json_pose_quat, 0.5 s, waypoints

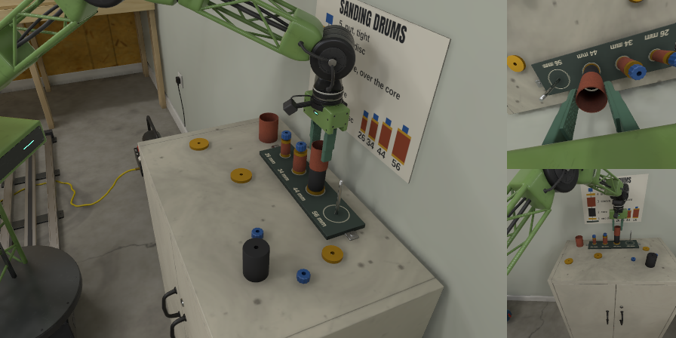R 1068 5 118, 0 0 -100, -55 84 0, 43. Base. Camera 1049 -810 656, -13 80 -59, 98 17 1
{"arm": {"position": [1.068, 0.005, 0.118], "rotation": [0.001, 0.285, -0.958, 0.000], "gripper": 0.043}, "base": [0.000, 0.000, 0.000]}

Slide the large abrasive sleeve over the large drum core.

{"arm": {"position": [1.068, 0.005, 0.108], "rotation": [-0.001, 0.282, -0.959, 0.000], "gripper": 0.041}}
